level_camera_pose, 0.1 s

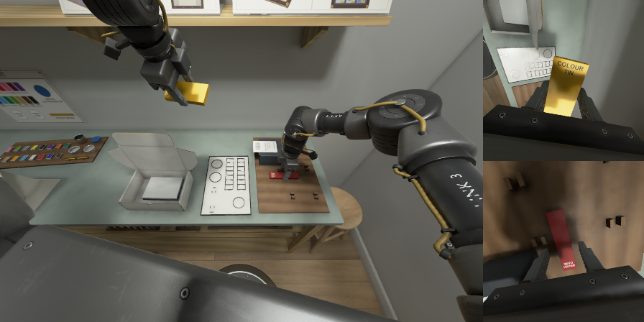R 197 600 431, 0 100 -1, -2 -1 -100, 56. L -145 208 409, 10 89 44, 19 -45 87, 54. Base. Head 13 50. Camera 647, 0 77 64, 100 0 0
R549650358500600499498499400056 L464552352510589544519455587054 B500500500 E500500

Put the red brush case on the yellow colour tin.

R549656358500600499498499400056 L464552352510589544519455587045 E499500
